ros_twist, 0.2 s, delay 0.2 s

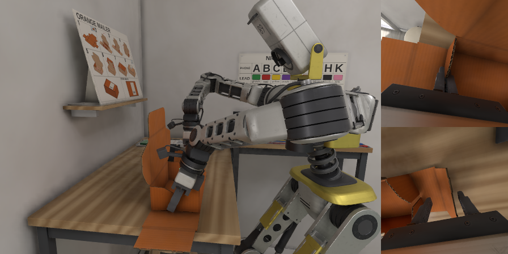R 397 -138 54, 1 6 -100, -25 -97 -6, 63. L 481 146 21, 39 -10 -92, -25 -97 0, 3. Base. Camera 505 743 349, -12 -98 -18, -99 12 1

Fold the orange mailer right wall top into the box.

right_twist: {linear: {x: 0.018, y: 0.063, z: -0.041}, angular: {x: -0.02, y: -0.01, z: 0.04}}
right_gripper: {position: 0.063}
left_twist: {linear: {x: 0.000, y: 0.000, z: 0.000}, angular: {x: 0.00, y: 0.00, z: 0.00}}
left_gripper: {position: 0.000}
cmd_vel: {linear: {x: 0.000, y: 0.000}, angular: {z: 0.00}}
